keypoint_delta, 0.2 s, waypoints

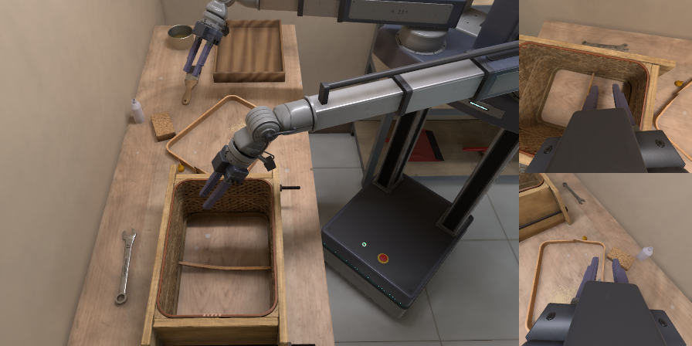R -207 748 1004, -44 71 -55, -78 0 62, 26. L -126 771 547, -55 81 -20, -32 2 95, 26. Camera 966, 0 78 63, 100 0 0

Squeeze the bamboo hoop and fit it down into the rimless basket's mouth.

R500500500 L518499558498495478508495482
